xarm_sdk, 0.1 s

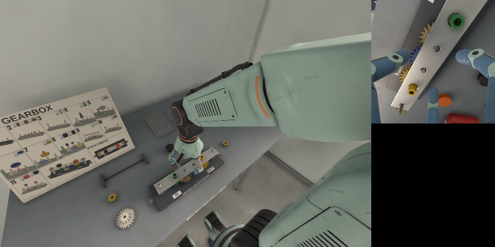R 267 -19 90, 0 -1 -100, 100 -3 0, 69, tips 0 -43 147, 37 21 146, -37 21 147. Base. Camera 46 161 569, 58 -43 -69, -60 -80 0
arm.set_servo_cartesian([267.1, -19.3, 89.8, -180.0, 0.5, 88.2])
arm.set_gripper_position(415)
arm.move_thumb(0.0, -43.1, 146.6)
arm.move_index(36.9, 21.4, 146.4)
arm.move_middle(-36.6, 21.4, 146.6)
base.move(0.0, 0.0, 0.0)

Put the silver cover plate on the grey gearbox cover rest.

arm.set_servo_cartesian([267.5, -17.0, 86.2, -180.3, 0.2, 89.2])
arm.set_gripper_position(416)
arm.move_thumb(0.0, -43.5, 146.5)
arm.move_index(36.8, 21.1, 146.3)
arm.move_middle(-36.8, 21.7, 146.5)
